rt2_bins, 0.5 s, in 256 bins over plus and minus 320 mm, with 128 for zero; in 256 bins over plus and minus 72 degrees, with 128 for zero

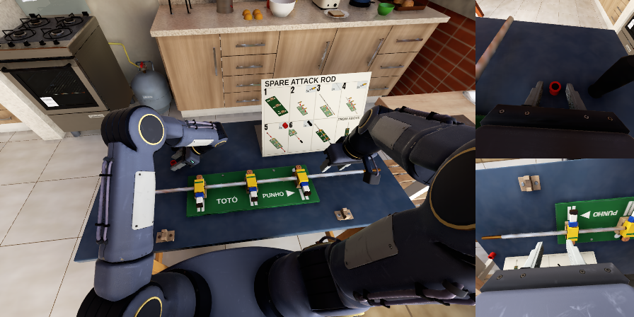R 344 -345 141, 21 0 -98, 0 100 0, 46. L 525 181 12, 1 79 -62, 100 -2 0, 46. Base. Camera 46 -10 637, 59 -8 -80, -13 -99 0

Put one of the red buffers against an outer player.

0 128 128 128 128 128 128 148 128 128 126 128 128 128 241 128 128 128
